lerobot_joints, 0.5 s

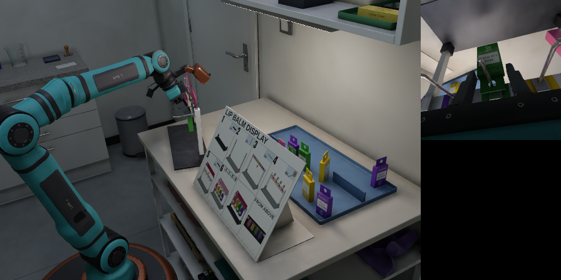R joints -17 -21 114 -18 69 46, 512 74 173, 38 -18 -91, 42 91 0, 53. Base. Camera -151 -1142 809, 46 74 -49, 82 -56 -8
{"j1.pos": -17.3, "j2.pos": -20.7, "j3.pos": 113.9, "j4.pos": -17.8, "j5.pos": 68.7, "j6.pos": 46.2, "grip.pos": 48, "forward.pos": 0.0, "left.pos": 0.0, "turn_left.pos": 0.0}

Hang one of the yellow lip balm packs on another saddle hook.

{"j1.pos": -19.3, "j2.pos": -22.3, "j3.pos": 114.7, "j4.pos": -18.4, "j5.pos": 70.1, "j6.pos": 48.0, "grip.pos": 48, "forward.pos": 0.0, "left.pos": 0.0, "turn_left.pos": 0.0}
